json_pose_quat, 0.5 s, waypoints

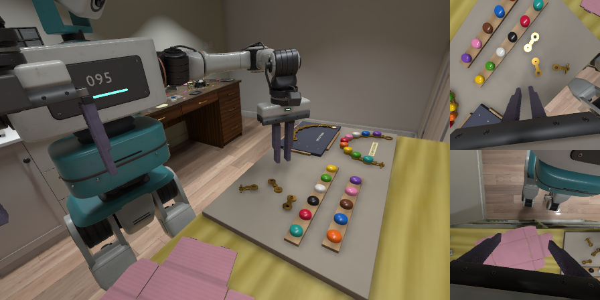R 305 -139 1053, 0 0 -100, 0 100 0, 128. L 370 349 895, 0 0 -100, -54 -84 0, 20. Base. Camera 666 -126 1221, -67 58 -47, 69 71 -10
{"right": {"position": [0.305, -0.139, 1.053], "rotation": [0.001, 0.000, 1.000, -0.001], "gripper": 0.128}, "left": {"position": [0.370, 0.349, 0.895], "rotation": [0.002, -0.959, 0.283, 0.000], "gripper": 0.020}, "base": [0.000, 0.000, 0.000]}

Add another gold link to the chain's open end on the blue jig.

{"right": {"rotation": [0.000, 0.000, 1.000, 0.000]}, "left": {"position": [0.397, 0.277, 0.884], "rotation": [-0.002, -0.973, 0.233, 0.000]}}
